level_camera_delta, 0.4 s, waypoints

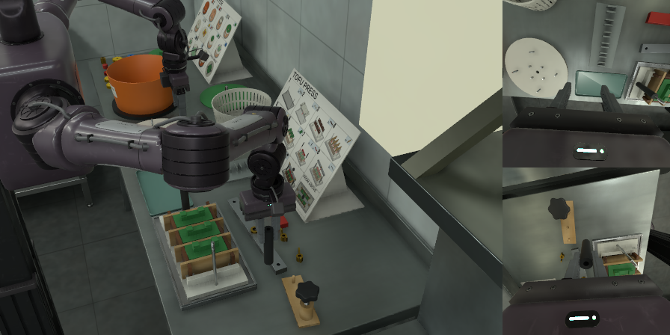R 21 812 883, 1 100 0, -96 1 -29, 21. L -226 777 1405, 0 100 0, 35 0 -94, 56. Base. Camera 1008, -1 58 81, 100 2 0

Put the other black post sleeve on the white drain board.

R376435514500494501489 L500500500500500500500 B500500500
